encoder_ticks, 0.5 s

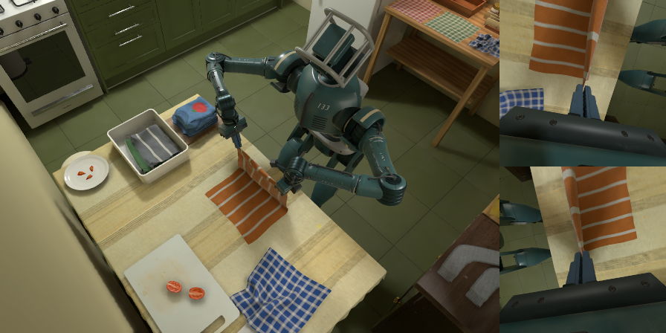R joints 86 52 -78 118 100 -82 -25, 391 -130 960, -2 32 -95, 100 3 -1, 2. L joints 114 52 -110 119 108 -73 -28, 390 164 960, -1 -19 -98, -100 0 1, 3. Torso joints 346. Base. Camera 972 652 2180, -37 -45 -82, -78 63 1
3023,2636,1162,3392,3186,1113,1763,2,3342,2640,799,3398,3278,1217,1730,3,346,0,0,2048

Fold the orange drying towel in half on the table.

2994,2567,1118,3233,3120,1169,1669,3,3262,2572,786,3244,3221,1270,1654,3,347,0,0,2048
